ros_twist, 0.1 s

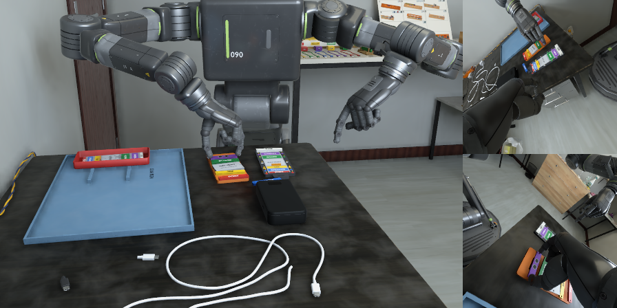R 445 -55 774, 0 0 -100, -28 96 0, 34, tips 15 13 124, 15 80 125, 6 43 74, -10 40 66, -21 39 59. L 464 265 822, -3 11 -99, -29 95 11, 0, tips 33 -77 94, 28 -109 121, 6 -41 64, -10 -37 59, -22 -37 55. Base. Camera 1502 32 1161, -94 -6 -35, -6 100 -1

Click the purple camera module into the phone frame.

right_twist: {linear: {x: 0.003, y: -0.001, z: -0.004}, angular: {x: 0.00, y: 0.00, z: 0.00}}
right_gripper: {position: 0.031}
right_thumb: {thumb_x: 0.003, thumb_y: 0.039, thumb_z: -0.001}
right_index: {index_x: 0.000, index_y: 0.000, index_z: 0.000}
right_middle: {middle_x: 0.000, middle_y: 0.000, middle_z: 0.000}
right_ring: {ring_x: 0.000, ring_y: 0.000, ring_z: 0.000}
right_little: {little_x: 0.000, little_y: 0.000, little_z: 0.000}
left_twist: {linear: {x: 0.000, y: 0.000, z: 0.000}, angular: {x: 0.00, y: 0.00, z: 0.00}}
left_gripper: {position: 0.000}
left_thumb: {thumb_x: 0.000, thumb_y: 0.000, thumb_z: 0.000}
left_index: {index_x: 0.000, index_y: 0.000, index_z: 0.000}
left_middle: {middle_x: 0.000, middle_y: 0.000, middle_z: 0.000}
left_ring: {ring_x: 0.000, ring_y: 0.000, ring_z: 0.000}
left_little: {little_x: 0.000, little_y: 0.000, little_z: 0.000}
cmd_vel: {linear: {x: 0.000, y: 0.000}, angular: {z: 0.00}}
